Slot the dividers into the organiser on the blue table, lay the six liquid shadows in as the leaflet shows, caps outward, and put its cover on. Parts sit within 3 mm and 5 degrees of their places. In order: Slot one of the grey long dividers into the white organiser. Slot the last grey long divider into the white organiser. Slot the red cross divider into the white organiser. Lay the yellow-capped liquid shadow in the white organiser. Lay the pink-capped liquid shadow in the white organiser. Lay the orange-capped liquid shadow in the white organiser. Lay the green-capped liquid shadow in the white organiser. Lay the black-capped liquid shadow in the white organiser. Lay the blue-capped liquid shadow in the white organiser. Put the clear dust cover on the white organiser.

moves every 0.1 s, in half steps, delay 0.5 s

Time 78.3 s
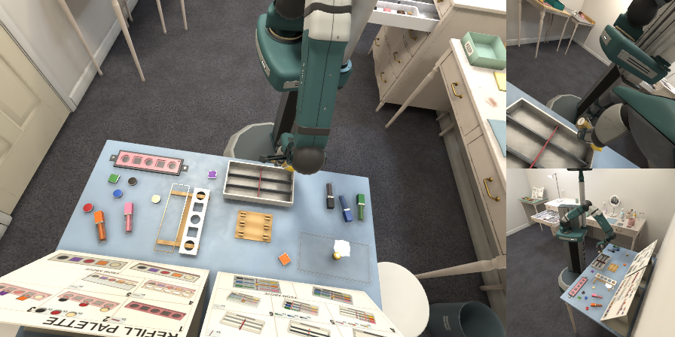C562 R534671351486599500518502598016t516530625i522561626m504563625e540558387

hold
R502500501502500501500
hold
hold
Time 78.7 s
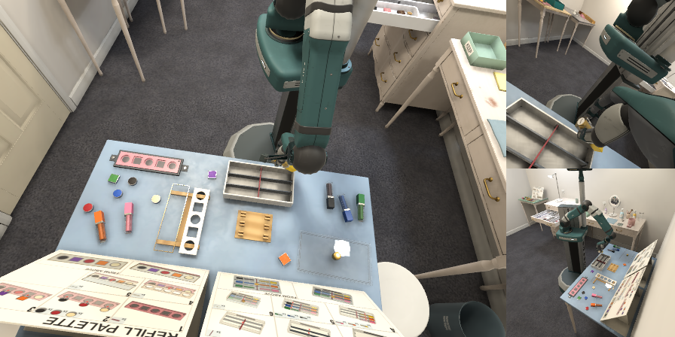C562 R534671351486599500518503598016t516531625i521561626m504563625e539558387

hold
hold
hold
hold
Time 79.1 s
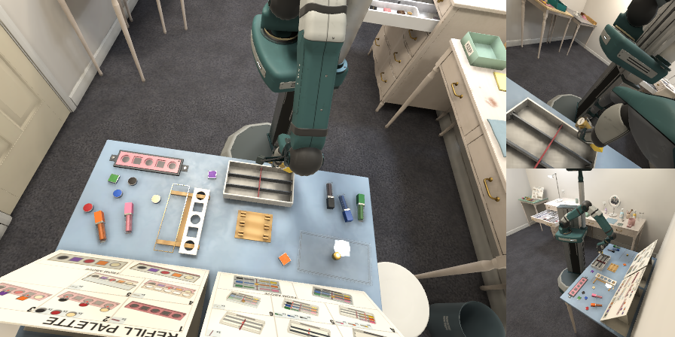C562 R532671350486599500517502599016t516531625i521561626m504563625e537558386

R500502500495502502500
R503504499492504503500
R504504500492504503500
R502502501495502502500
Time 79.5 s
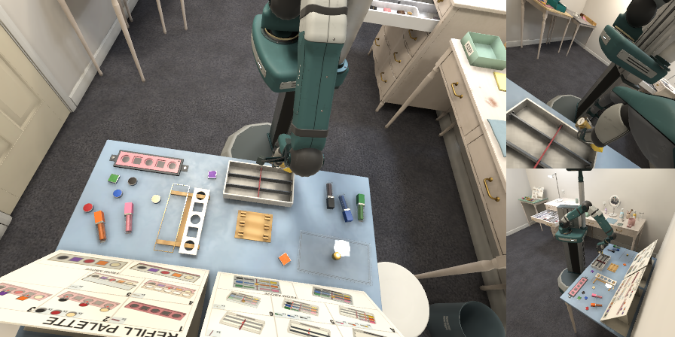C562 R532671350486599501517502599016t516531625i521561626m504563625e537558386

R500502500
R500500500
hold
hold
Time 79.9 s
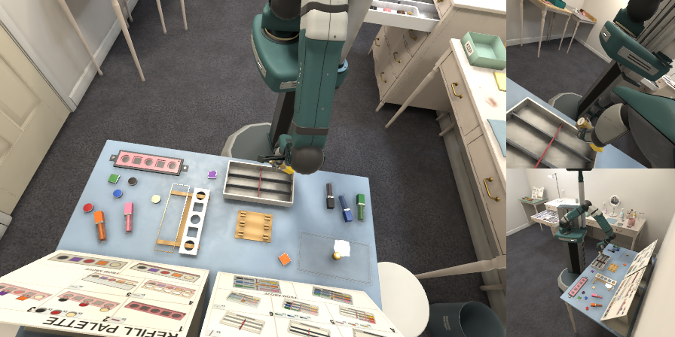C562 R532671350484599497519505598016t516531625i521561626m504563625e537558387

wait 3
R499516502
R499532502
R499542502
R500540500
R500538500
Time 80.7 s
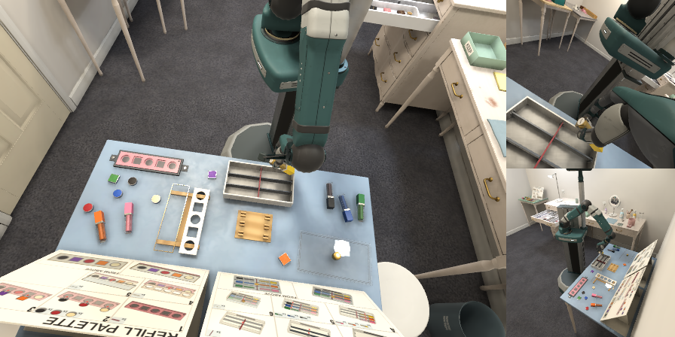C562 R533672350484599496519507598016t516531625i521561626m504563625e538557387

R500536500
R499530502
R499522502
R499512502
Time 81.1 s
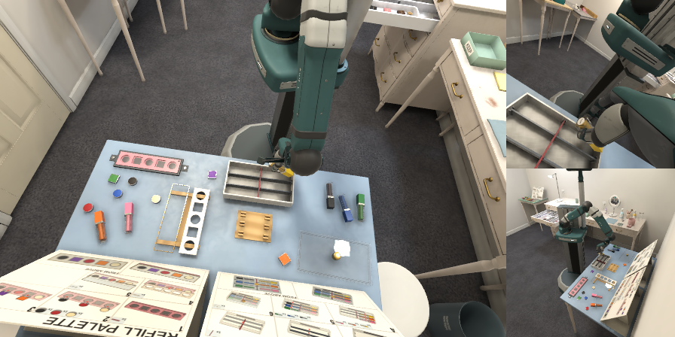C562 R533677350484599496519507598016t516531625i521561626m504563625e538560385

Rt499507499i500496499m500498500
Rt500502499i500499499m500499500
Rt500499500i500501500m500501500
Rt500497500i500503500m500503500
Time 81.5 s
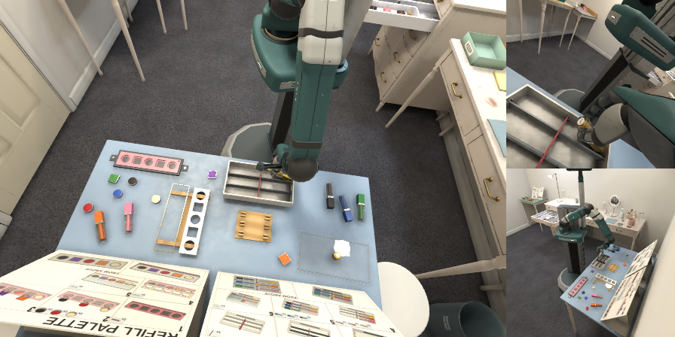C562 R533684350484599496519507598016t516531625i521561626m504563625e538564382

Rt500496500i500505500m500506500
Rt499495499i500507499m500507500
R500500500t499497499m500502500
Rt499499500i500502500
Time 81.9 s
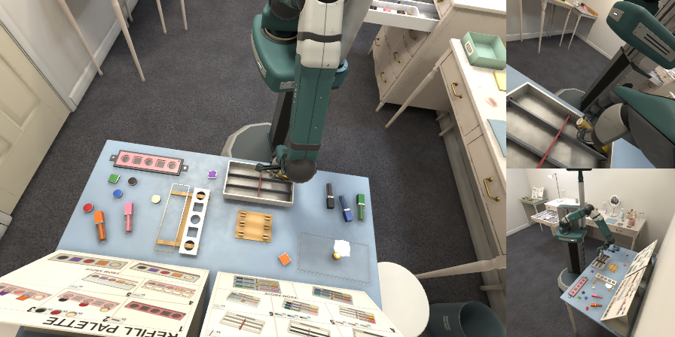C562 R532686350484599496519507598017t516529625i521561626m504563625e538565381

hold
Rt500501500
Rm500500501
hold
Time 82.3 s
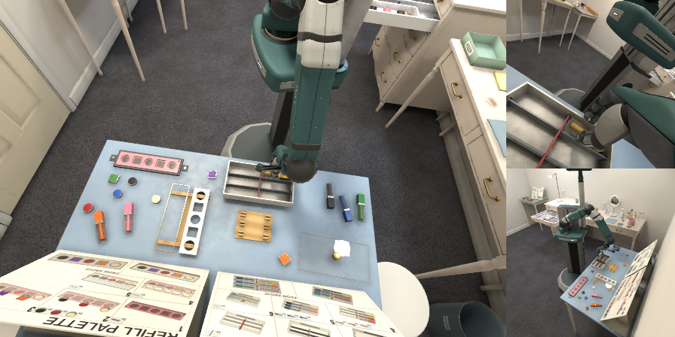C562 R532686350484599496519507598028t516525625i521567625m504569625e538565381

hold
R494486499498506504500m500501500
R488474496496514507500
R480474495492522512500
R474486494489528513500t500497500i500502500m500502500
R469494491488532514500m500502500
R470498489488534514500t500498500
